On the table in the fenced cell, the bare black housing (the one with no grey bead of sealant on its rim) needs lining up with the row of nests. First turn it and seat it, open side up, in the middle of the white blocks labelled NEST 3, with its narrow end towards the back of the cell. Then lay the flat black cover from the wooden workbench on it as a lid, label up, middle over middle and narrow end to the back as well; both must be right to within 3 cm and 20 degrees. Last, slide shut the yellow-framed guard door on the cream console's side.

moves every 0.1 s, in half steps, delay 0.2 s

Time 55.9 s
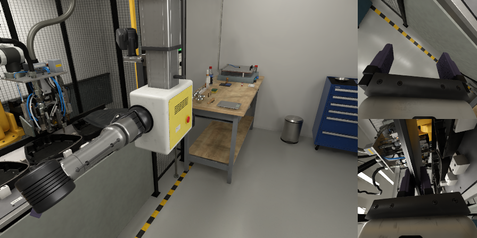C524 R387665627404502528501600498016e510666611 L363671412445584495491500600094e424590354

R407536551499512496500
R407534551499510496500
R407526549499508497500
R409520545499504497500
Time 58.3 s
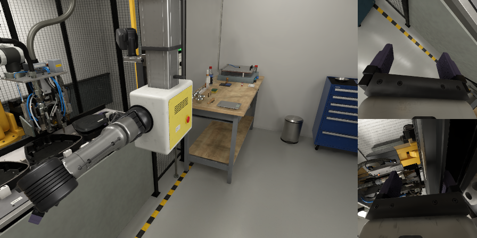C524 R344678651412523541521597490076e462653614 L363672409446584494489500599094e424589354

R494512504486500469500
R494514504486500469500
R495512502485500471500
R495510502486502469500
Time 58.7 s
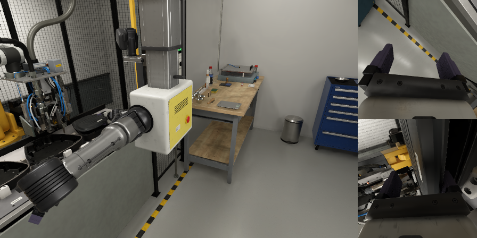C524 R342681652420546538542589480076e457639621 L363672409445584494489500599094e424589354

R495510502486502469500e458448499
R496508501485500471500
R500506500487500476500
R508506496490500481500
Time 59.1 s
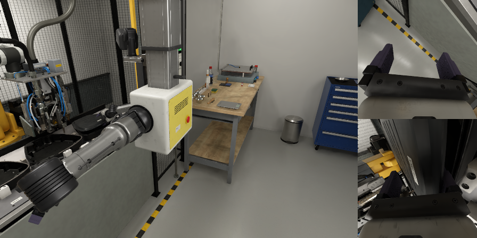C524 R341683653432566533560575472075e449629622 L363672409445584494489500599094e424589354

R517504489493500489500
R522500487
R526500488
R526502488
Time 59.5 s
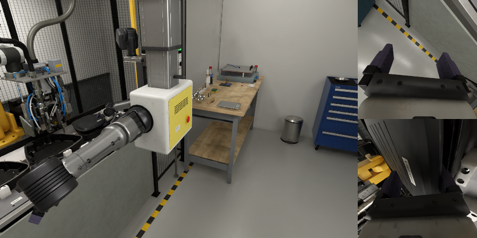C524 R343684651438573529566568468075e450627623 L363672409445584494489500599094e424589354

R521504489
R518504492
R510502495
hold
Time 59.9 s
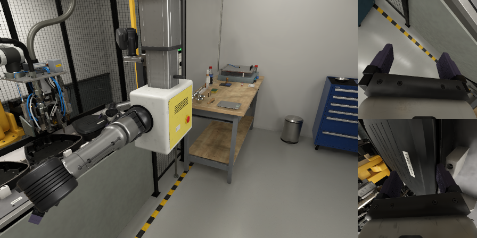C524 R349685649438573530566568468075e455628626 L363672409446584494489500599094e424589354

hold
hold
R517480494
R537458486
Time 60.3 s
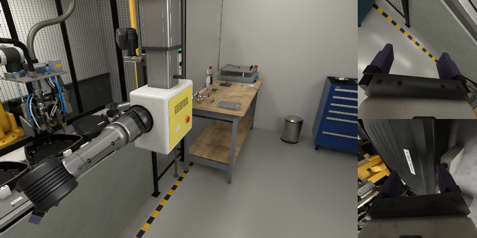C524 R350685648439573529566568468075e456628626 L363672409445584494489500599094e424589354

R559444485505496498500
R568442489512492496500
R578448497522484493500
R581456504527480491500e578458537
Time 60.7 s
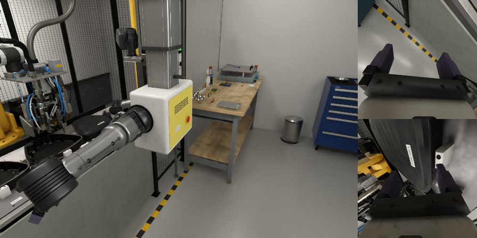C524 R362673645439572531568569475075e468623634 L363672409445584494489500599094e424589354

R586460510529478489500
R585460512529476489500
R583462511530476488500
R583462511530476488500
